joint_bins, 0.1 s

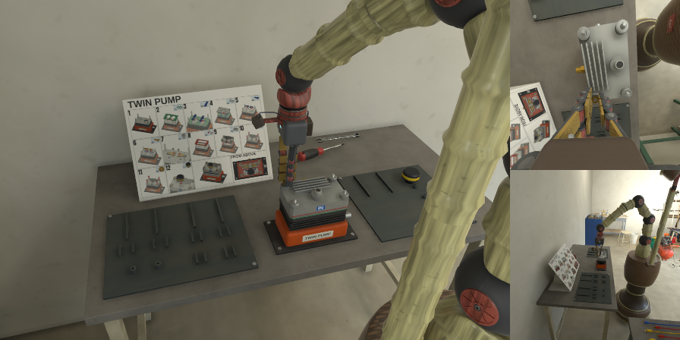R joints -23 4 31 95 0 49 113, 515 208 972, 0 0 -100, -100 1 0, 12. Torso joints 175. Base. Camera -275 417 1582, 80 -12 -59, -15 -99 0

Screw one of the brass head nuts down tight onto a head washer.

128 128 128 129 128 128 173 14 128 128 128 128
